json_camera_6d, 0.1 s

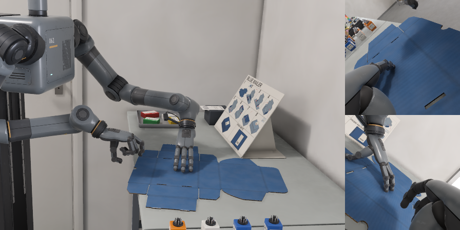R -146 151 1450, 31 92 24, 95 -29 -11, 37, tips 17 10 114, 27 83 115, 6 44 75, -13 40 67. L 31 186 1595, -5 96 29, 5 -29 96, 96, tips 14 37 105, 33 -138 100, 6 -153 97, -22 -143 98. Base. Camera 600, 5 -96 -27
{"right": {"position": [-0.146, 0.151, 1.450], "rotation": [0.035, -0.268, 0.963, 0.951, -0.287, -0.114], "gripper": 0.037, "thumb": [0.017, 0.010, 0.114], "index": [0.027, 0.083, 0.115], "middle": [0.006, 0.044, 0.075], "ring": [-0.013, 0.040, 0.067]}, "left": {"position": [0.031, 0.186, 1.595], "rotation": [-0.997, -0.059, 0.039, 0.055, -0.286, 0.957], "gripper": 0.096, "thumb": [0.014, 0.037, 0.105], "index": [0.033, -0.138, 0.100], "middle": [0.006, -0.153, 0.097], "ring": [-0.022, -0.143, 0.098]}, "base": [0.000, 0.000, 0.000]}

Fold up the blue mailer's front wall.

{"right": {"position": [-0.144, 0.152, 1.450], "rotation": [0.034, -0.267, 0.963, 0.952, -0.284, -0.113], "gripper": 0.037, "thumb": [0.017, 0.010, 0.114], "index": [0.027, 0.083, 0.115], "middle": [0.006, 0.044, 0.075], "ring": [-0.013, 0.040, 0.067]}, "left": {"position": [0.033, 0.202, 1.600], "rotation": [-0.997, -0.058, -0.047, -0.032, -0.233, 0.972], "gripper": 0.096, "thumb": [0.017, 0.035, 0.108], "index": [0.033, -0.138, 0.101], "middle": [0.006, -0.148, 0.103], "ring": [-0.022, -0.141, 0.100]}, "base": [0.000, 0.000, 0.000]}
